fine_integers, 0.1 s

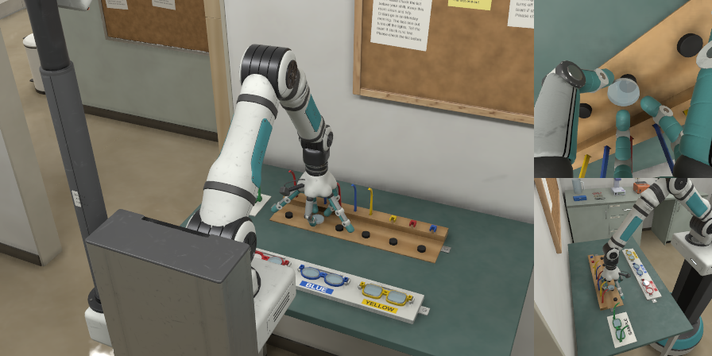R 605 33 30, 2 0 -100, 100 -1 2, 44, tips 0 -30 147, 113 -37 129, 18 24 147, -17 24 146, -111 -36 131. Base. Camera -775 -559 1146, 74 40 -55, 44 -89 -5
60526,3303,2989,22215,22071,196,4359,0,-2969,14685,11268,-3675,12930,1768,2418,14687,-1738,2414,14640,-11090,-3604,13103,0,0,0

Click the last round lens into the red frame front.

60469,3343,3086,22274,22231,50,3870,0,-2569,14685,11295,-3690,12907,1568,2069,14687,-1538,2164,14640,-11261,-3656,12930,6,2,0
